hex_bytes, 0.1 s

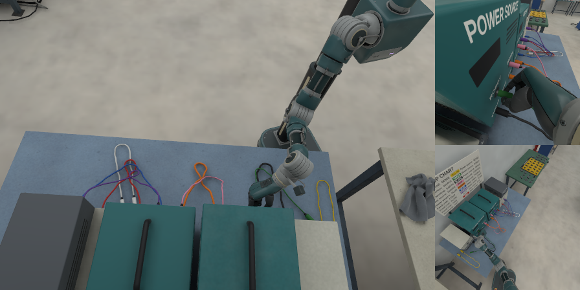R 212 946 265, -1 84 -54, -100 0 3, 4, tips 14 34 124, 15 60 125, 7 46 63, -10 43 56, -22 42 51. Base. Camera 1108, 7 87 49, 100 -8 0

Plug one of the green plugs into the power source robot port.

815800800800800800FFF800800800800800800800800800800800800800800800800800800
